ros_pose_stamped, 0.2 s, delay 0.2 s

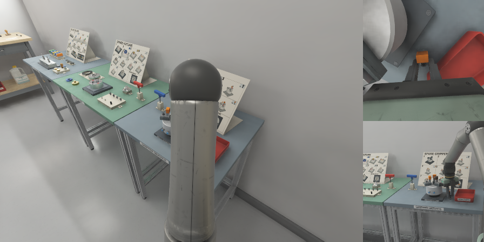R 339 -388 30, 0 0 -100, -74 -68 0, 23. Camera -11 84 607, 51 -60 -61, -76 -65 0
pose: {position: {x: 0.3394, y: -0.3878, z: 0.0296}, orientation: {x: -0.915, y: 0.403, z: 0.001, w: 0.001}}
gripper: {position: 0.0228}

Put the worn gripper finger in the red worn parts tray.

pose: {position: {x: 0.3394, y: -0.3877, z: 0.0315}, orientation: {x: -0.915, y: 0.403, z: 0.000, w: 0.001}}
gripper: {position: 0.0238}
